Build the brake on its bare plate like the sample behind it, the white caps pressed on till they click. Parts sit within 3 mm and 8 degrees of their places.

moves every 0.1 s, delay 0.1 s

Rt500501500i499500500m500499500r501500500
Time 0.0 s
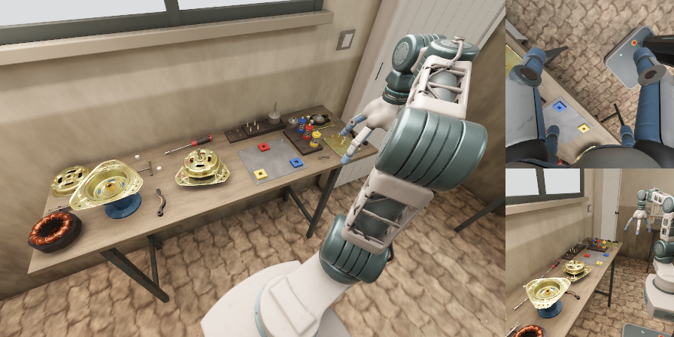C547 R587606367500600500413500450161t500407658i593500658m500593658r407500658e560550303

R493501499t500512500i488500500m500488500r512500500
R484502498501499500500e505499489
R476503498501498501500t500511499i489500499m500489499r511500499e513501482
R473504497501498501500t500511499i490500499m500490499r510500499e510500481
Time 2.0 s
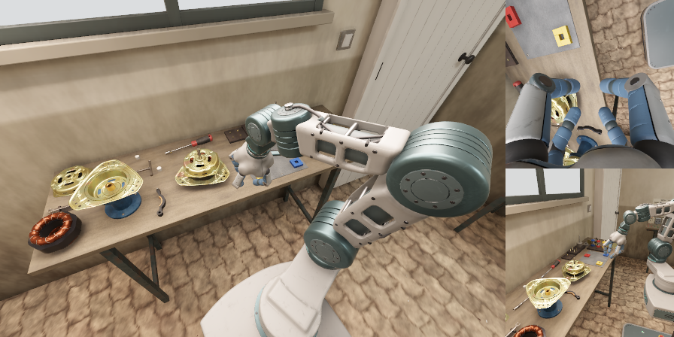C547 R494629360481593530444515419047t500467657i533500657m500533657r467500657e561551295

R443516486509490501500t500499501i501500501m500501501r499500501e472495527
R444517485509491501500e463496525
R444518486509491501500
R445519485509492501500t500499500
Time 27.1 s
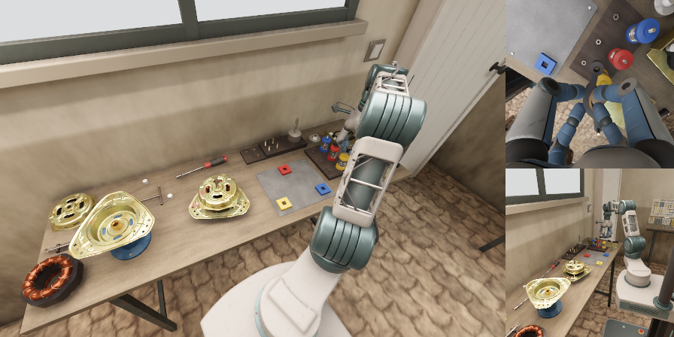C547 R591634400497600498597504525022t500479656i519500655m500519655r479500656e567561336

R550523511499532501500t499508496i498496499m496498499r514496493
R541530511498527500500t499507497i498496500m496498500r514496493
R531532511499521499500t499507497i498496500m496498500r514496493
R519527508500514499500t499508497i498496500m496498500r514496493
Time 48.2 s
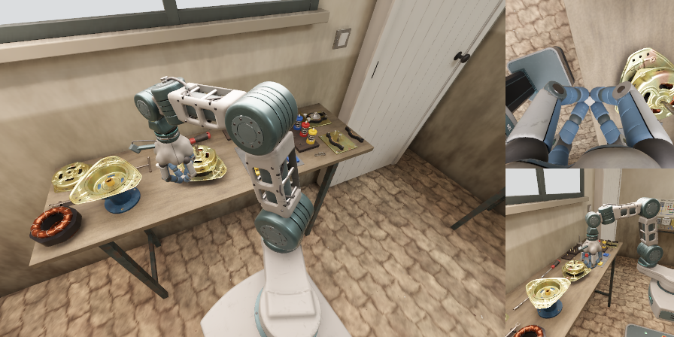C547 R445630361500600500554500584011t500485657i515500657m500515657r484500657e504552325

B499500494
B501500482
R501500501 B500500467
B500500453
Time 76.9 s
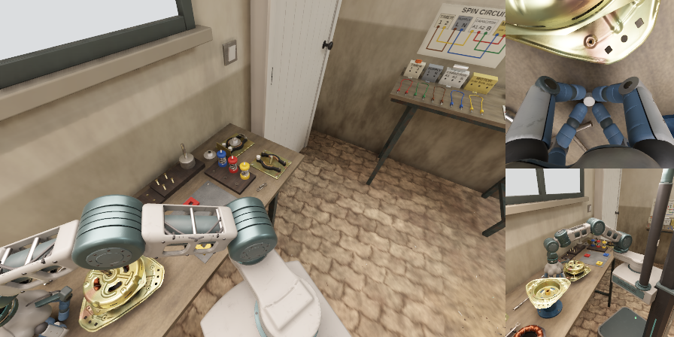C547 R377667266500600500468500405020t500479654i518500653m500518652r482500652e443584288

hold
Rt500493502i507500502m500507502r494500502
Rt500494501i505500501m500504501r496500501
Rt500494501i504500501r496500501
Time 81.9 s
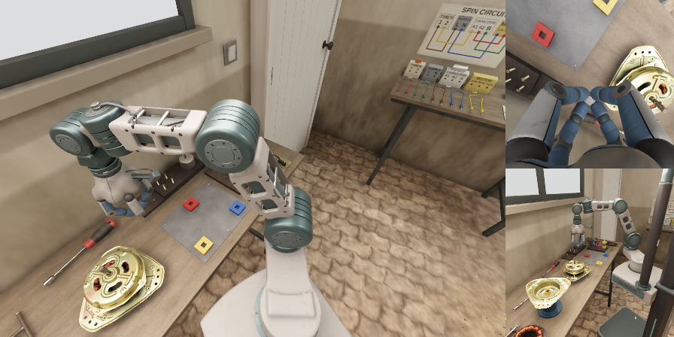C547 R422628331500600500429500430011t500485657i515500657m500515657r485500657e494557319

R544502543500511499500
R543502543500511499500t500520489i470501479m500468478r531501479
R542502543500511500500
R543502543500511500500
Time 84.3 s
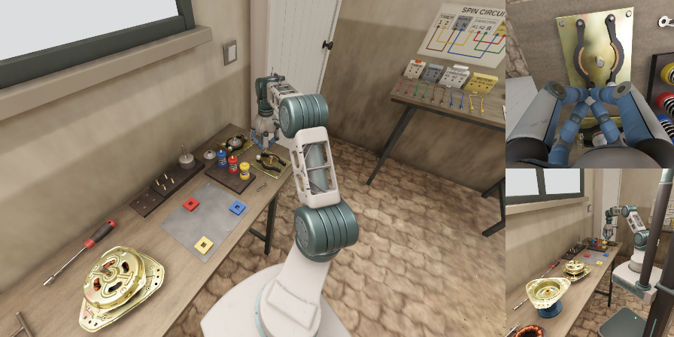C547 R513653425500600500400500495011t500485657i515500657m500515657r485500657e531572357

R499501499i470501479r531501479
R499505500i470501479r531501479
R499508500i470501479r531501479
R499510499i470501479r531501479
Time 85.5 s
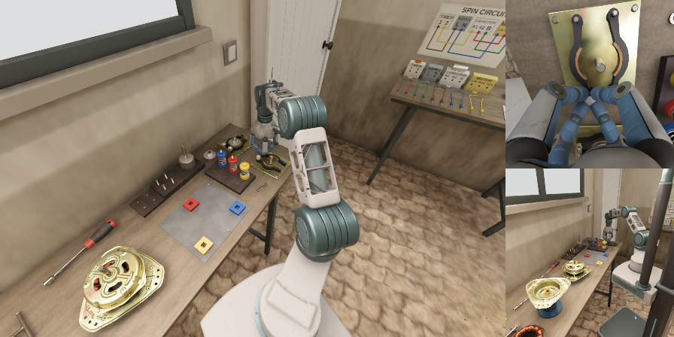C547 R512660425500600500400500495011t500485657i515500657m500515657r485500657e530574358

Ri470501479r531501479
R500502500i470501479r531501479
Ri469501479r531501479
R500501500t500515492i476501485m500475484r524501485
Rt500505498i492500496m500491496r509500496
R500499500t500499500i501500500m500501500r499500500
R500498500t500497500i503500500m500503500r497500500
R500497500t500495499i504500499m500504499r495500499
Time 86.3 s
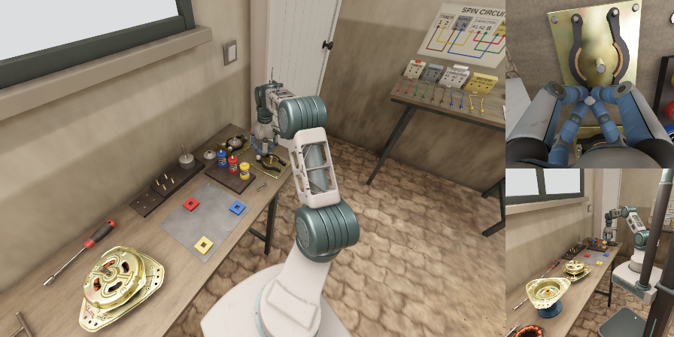C547 R512660425500600500400500495013t500484657i516500657m500516657r484500657e530574358

R500492500i503500499m500503499
R500488499t500498500m500503500r497500500
R500491499t500499501i502500501
Rm500502501
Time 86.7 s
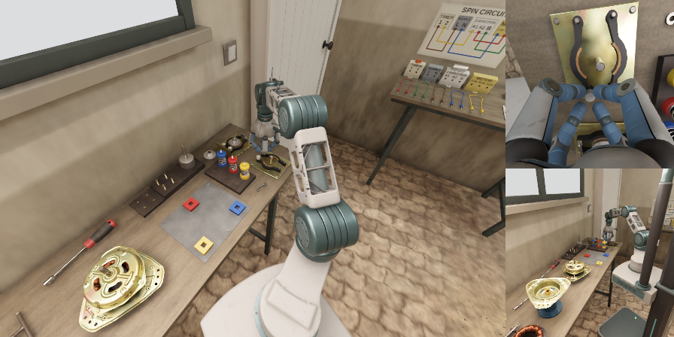C547 R512657425500600500400500495022t500479657i520500657m500520657r479500657e530573357

hold
Rm500501500r499500500
Rt500505500i495500500m500495500r504500500
hold
Rt500506500i494500500m500495500r504500500
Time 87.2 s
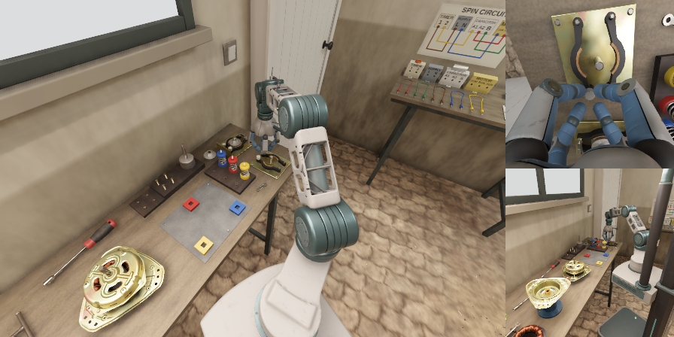C547 R512657425500600500400500495022t500479658i521500658m500521657r479500657e530573357

Rt500506500i494500500m500495500r504500500
Rt500506500i495500500m500495500r504500500
Rt500506500i494500500m500495500r504500500
Rt500506500i494500500m500495500r505500500
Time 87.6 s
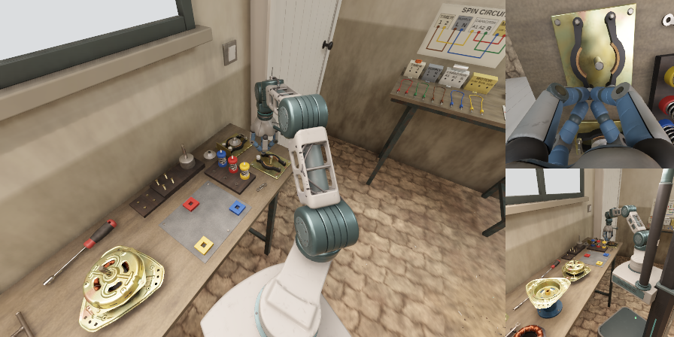C547 R512657425500600500400500495008t500487658i514500658m500514658r484500657e530573357

Rt500506499i494500499m500494499r505500500
Rt500505499i493500499m500494500r505500500
R500501500m500494499r506500499
Rt500504498i495500498m500496498
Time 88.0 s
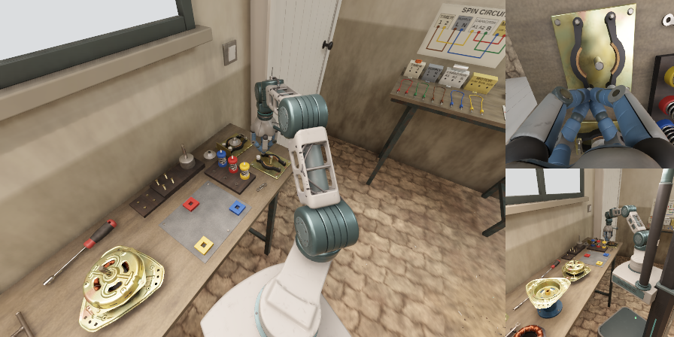C547 R512657425500600500400500495002t500490659i512500660m500511659r487500659e530573357

R500502500t500508496i490500495m500492495r508500496
R500502500t500507496m500492496
R500502500t500507496i490500495m500491496
R500503500t500514492i479500488m500481489r519500489
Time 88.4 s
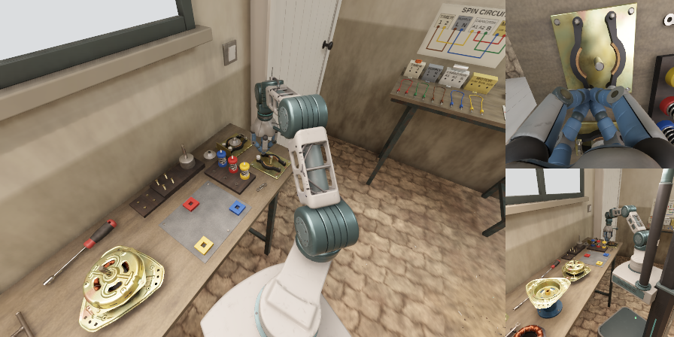C547 R512657425500600500400500495001t500491659i511500660m500510659r488500659e530573358

Rt500522486i468500478m500470479r529500480
Rt500525484i463500473m500465474r534500475
Rt500525484r533500476
hold
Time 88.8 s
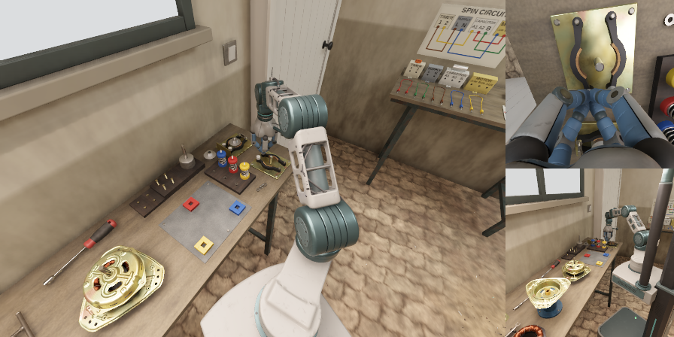C547 R512657425500600500400500495000t500492658i510500659m500509658r490500658e530573358

hold
R499505500
R499509500
R499513500
R499516500499500500500
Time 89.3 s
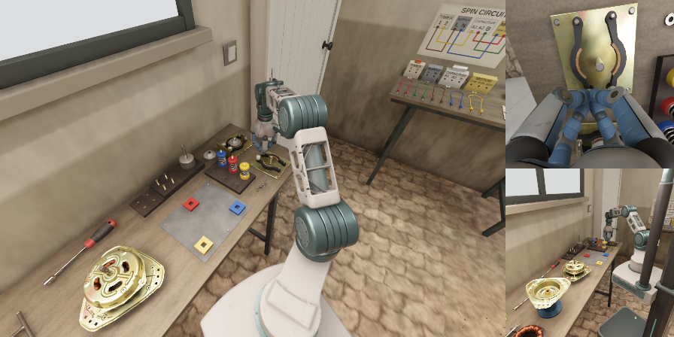C547 R512658425500600501400500495000t500492658i510500659m500509658r490500658e530573358

R499519501
R499521501
hold
hold
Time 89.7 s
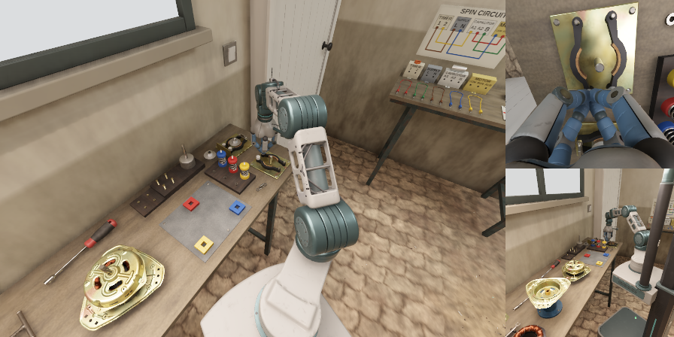C547 R512658426500600501400500495000t500492658i510500659m500509658r490500658e530573359

R499510501t500524485i465500474m500467476r532500477
R499499501t500514490i477500483m500479484r521500485
R499494501t500493498i504500496m500504496r497500496
R497488501t500479500i523500500m500522500r481500499
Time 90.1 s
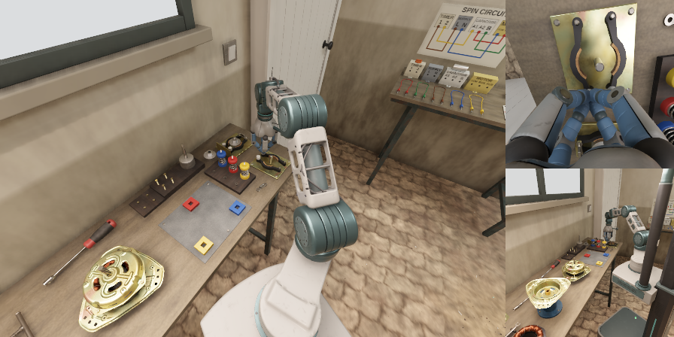C547 R512657425500600500400500495000t500491658i510500658m500509657r489500657e530573357

R487482501t500482501i519500500m500521501r480500501
R474478503501500500500t500484501i516500501m500517502
R457479505502500500500t500493500
R445482506503499500500m500503500
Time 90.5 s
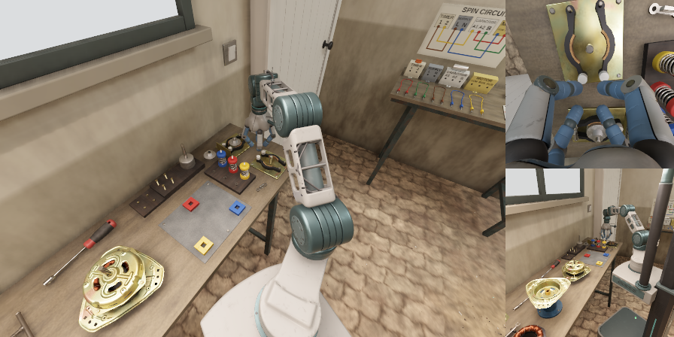C547 R504649426500600501400500495040t500470658i530500658m500530658r470500657e527571357

R439488508503499500500e464510506
R438491509504499500500
R438494507504499500500
R438495503504499500500
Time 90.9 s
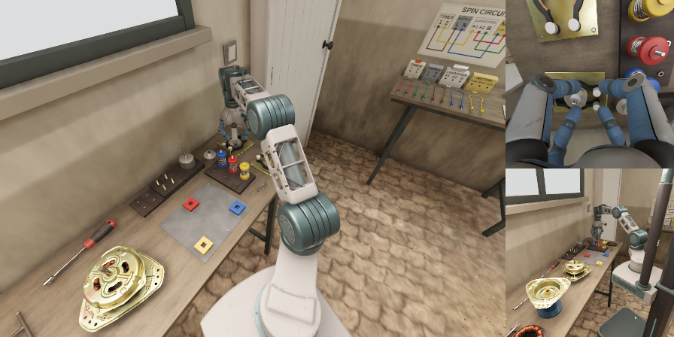C547 R482645429500600505400500494044t500468658i532500658m500531658r469500658e511575360

R443501494503499500500
R452507487503499500500
R466511485
R478511488
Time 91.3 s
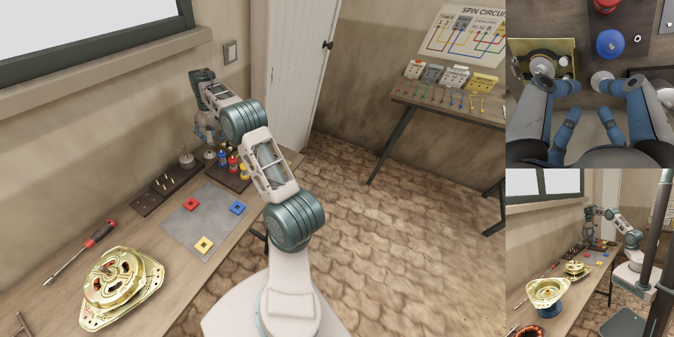C547 R456645426500600510400501492044t500468658i532500658m500531658r469500658e495578359

R490507494
hold
hold
hold
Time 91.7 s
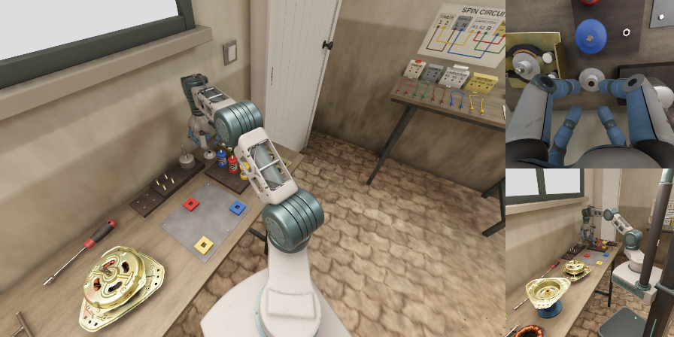C547 R452648424500599510400501492044t500468658i532500658m500531658r469500658e492578358

hold
R500507499t500498500i502500500m500502500r498500500e503504500
R501514499e504506501
R501519499r498500500e504506501
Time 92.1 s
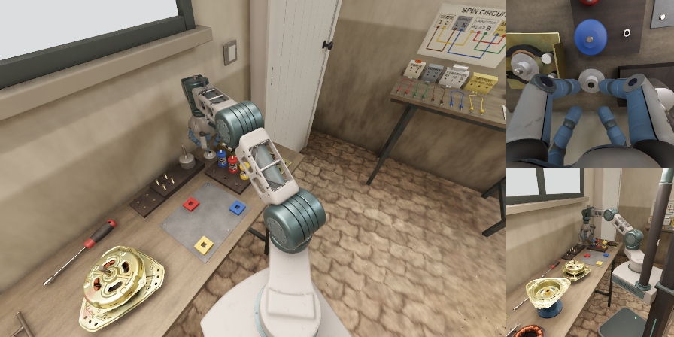C547 R452650423500599510400500492046t500467658i533500658m500532658r468500658e493579358

R501521499
R501519499
R501516500
R500512500
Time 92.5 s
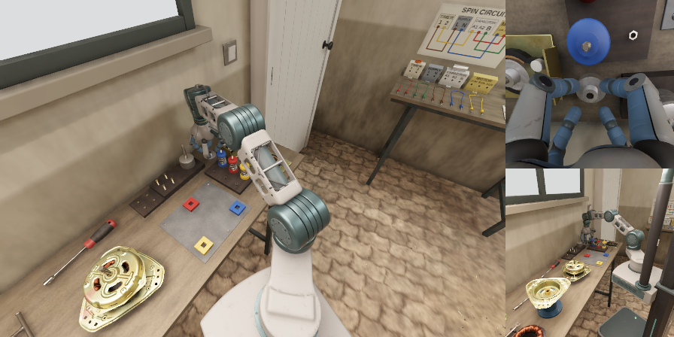C547 R452657423500599510400501492048t500466658i534500658m500533658r467500658e494581358

R500508500
R500504500
hold
hold
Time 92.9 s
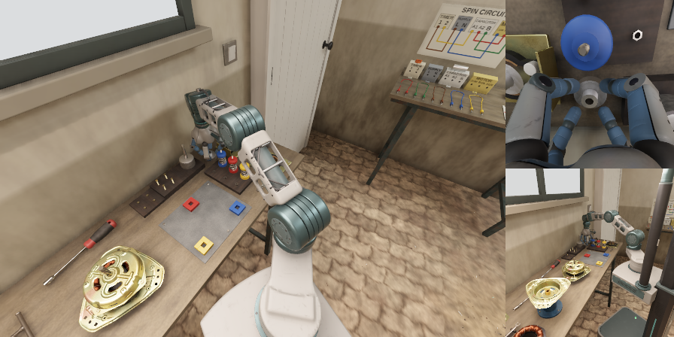C547 R452661423500599510400500492048t500466658i534500658m500533658r467500658e494582359

R500500500
Rt500506500i493500500m500494500r506500500
hold
Rt500506500i493500500m500494500r506500500
Rt500506500i493500500m500494500r506500500
Rt500506500i496500500m500494500r506500500
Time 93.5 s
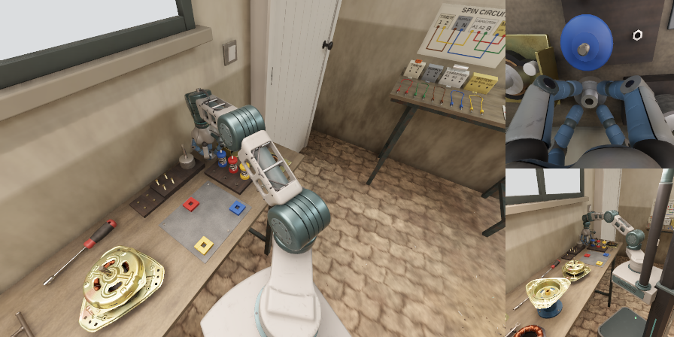C547 R452661423500599510400500492038t500472658i528500658m500529658r471500658e494582359

Rt500506500i499500499m500494500r506500500
Rt500506500m500494500r501500500
Rt500506500m500494500
Rt500502499i497500499m500498499r504500499
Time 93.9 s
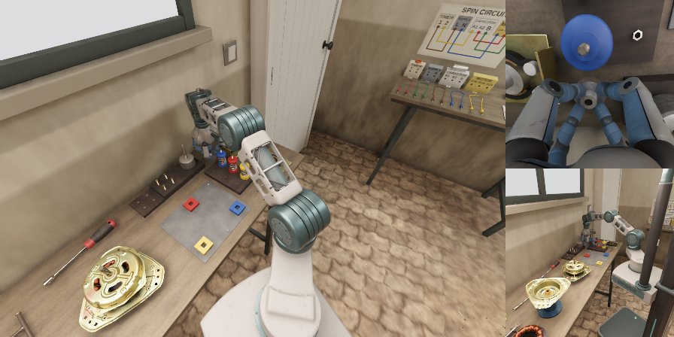C547 R452661423500599510400500492024t500479658i525500658m500522658r476500658e494582359

Rt500508495i486500494m500487493r516500493
Rt500514492i478500490m500478488r524500488
Ri481500490m500478487
R500499500i486500493m500478488
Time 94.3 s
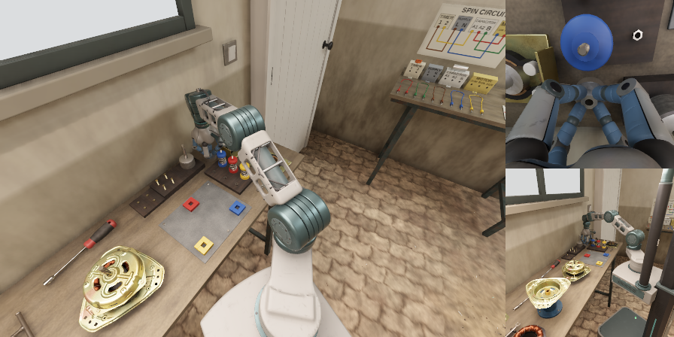C547 R452661423500599510400500492020t500481657i517500655m500520658r479500657e494582359

R500496500t500513493r522500488
R500492500t500514493i486500493m500478488r523500488
R500487500m500477487r523500487
R500485500i485500492r524500487
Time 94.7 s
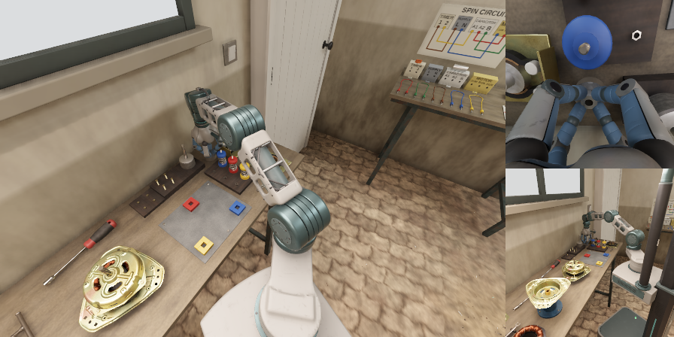C547 R452660423500599510400500492019t500482657i517500655m500520657r479500657e494582359

R500489500t500515492i483500491m499475485r526500486
Rt500517491i481500489m499472483r528500484
Rt500518490i479500488m499471482r530500483
Rm499471482r530500482
